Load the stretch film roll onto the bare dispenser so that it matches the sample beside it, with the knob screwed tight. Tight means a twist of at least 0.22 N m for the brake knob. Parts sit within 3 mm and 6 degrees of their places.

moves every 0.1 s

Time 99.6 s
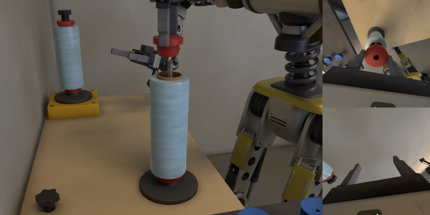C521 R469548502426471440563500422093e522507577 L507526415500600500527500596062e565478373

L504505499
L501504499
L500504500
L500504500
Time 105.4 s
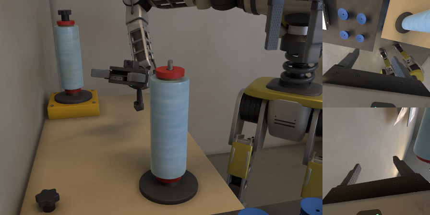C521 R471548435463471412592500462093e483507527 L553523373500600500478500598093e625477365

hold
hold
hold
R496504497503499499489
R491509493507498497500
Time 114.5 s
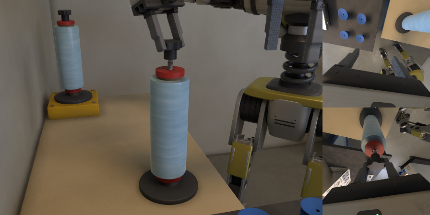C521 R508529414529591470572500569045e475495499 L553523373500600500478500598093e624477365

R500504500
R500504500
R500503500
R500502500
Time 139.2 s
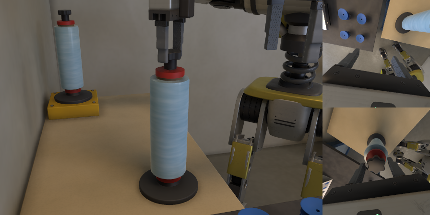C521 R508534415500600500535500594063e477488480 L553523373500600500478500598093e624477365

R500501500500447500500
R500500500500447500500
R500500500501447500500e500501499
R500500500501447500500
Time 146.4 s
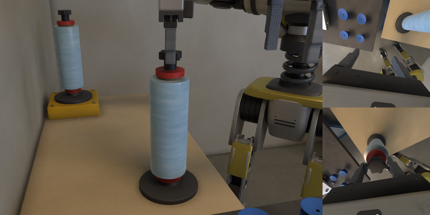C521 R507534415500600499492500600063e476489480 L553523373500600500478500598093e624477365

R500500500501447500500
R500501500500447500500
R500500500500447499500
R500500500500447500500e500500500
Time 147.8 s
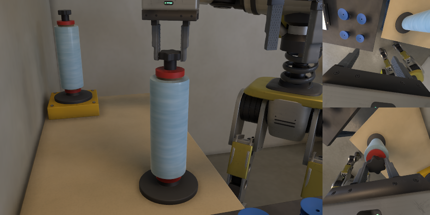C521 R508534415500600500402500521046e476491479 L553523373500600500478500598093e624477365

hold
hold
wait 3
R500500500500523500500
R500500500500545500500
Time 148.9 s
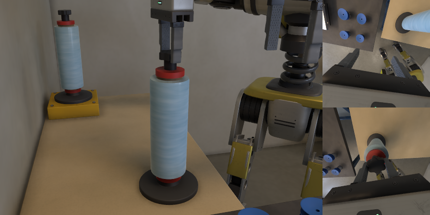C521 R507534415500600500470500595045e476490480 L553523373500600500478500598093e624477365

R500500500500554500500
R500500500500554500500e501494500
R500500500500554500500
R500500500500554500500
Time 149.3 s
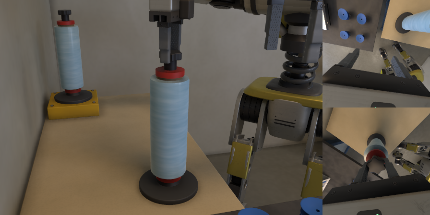C521 R507534415500600500549500587045e477488480 L553523373500600500478500598093e624477365

R500500500500554500500
R500500500500554500500
R500500499500553500500e501494500
R500500499500553500500
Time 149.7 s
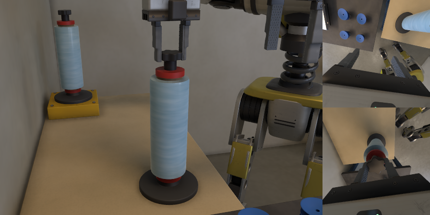C521 R507534415500600500597500524045e477487480 L553523373500600500478500598093e624477365

R500500499500554500500
R500500499500554500500
R500500499500554500500e501494501
R500500499500554500500
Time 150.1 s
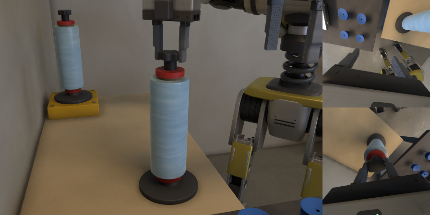C521 R508535415500600500584500445045e477485480 L553523373500600500478500598093e624477365

R500500499500554500500
R499500500500554500500
R499500500500554500500
R499500500500552500500e501494501
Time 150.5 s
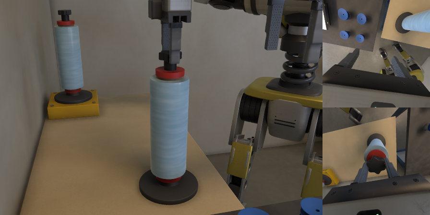C521 R508535415500600500518500402045e477484480 L553523373500600500478500598093e624477365

R499500500500543500500
R499500500500531500500
R499500500500517500500
R499500500500507500500
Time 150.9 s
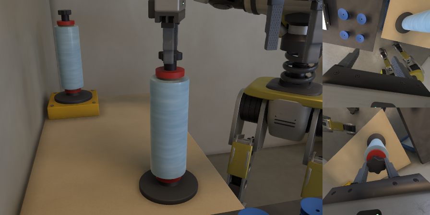C521 R508535415500600500481500402045e478482481 L553523373500600500478500598093e624477365

hold
hold
R499500500500503500540
R499500500500503500540
R500500500500502500540
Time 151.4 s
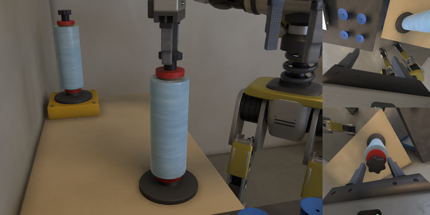C521 R507535415500600500479500402078e478482481 L553523373500600500478500598093e624477365

R501500500500501500532
hold
hold
R500496500
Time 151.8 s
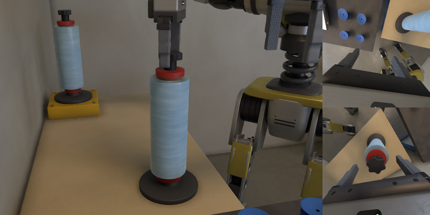C521 R507535415500600500478500402110e478482481 L553523373500600500478500598093e624477365

R500489500
R502481503
R504475508
R509476518
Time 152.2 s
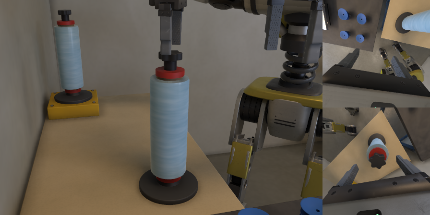C521 R508527417500600500478500402110e478480482 L553523373500600500478500598093e624477365

R516482530
R519488535
R517492532e500496521
R513494525e501496516
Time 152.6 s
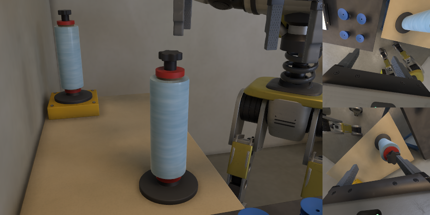C521 R516521430500600499478499402110e478478491 L553523373500600500478500598093e624477365

R509496516
R505498508
R502500503
hold
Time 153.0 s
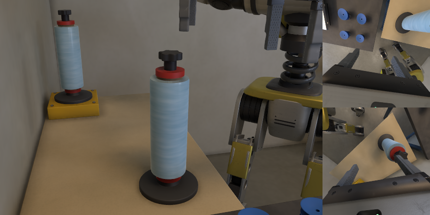C521 R518520435500600500478500402110e478477493 L553523373500600500478500598093e624477365

hold
hold
hold
hold
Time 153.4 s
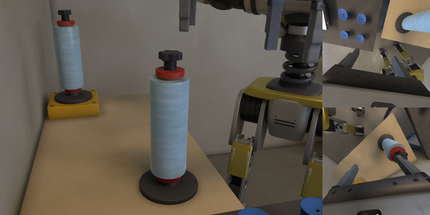C521 R518520435500600500478500402110e478477493 L553523373500600500478500598093e624477365

hold
hold
hold
hold
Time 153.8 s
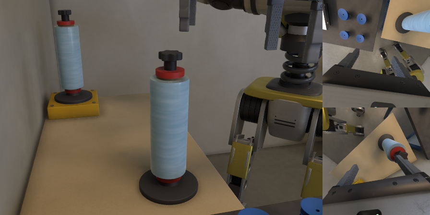C521 R518520435500600500478500402110e478477493 L553523373500600500478500598093e624477365

done
